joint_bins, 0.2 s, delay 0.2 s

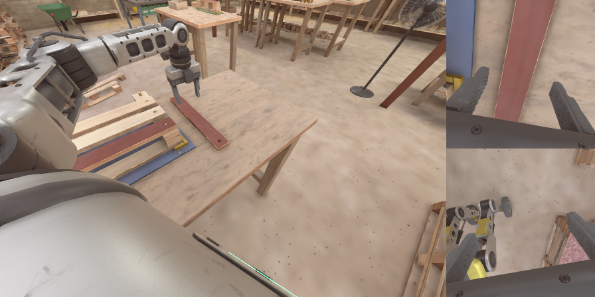R joints 28 123 -5 119 128 -97 21, 263 -385 312, 0 0 -100, 0 -100 0, 110. L joints 82 58 -81 72 85 -91 80, 507 414 95, -1 0 -100, 92 -40 -1, 76. Torso joints 419. Base. Head 29 52. Camera 106 36 435, 54 30 -78, 48 -88 0

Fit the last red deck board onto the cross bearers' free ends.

128 128 128 128 128 128 128 255 123 129 128 135 127 133 134 177 128 128 128 128 128 128
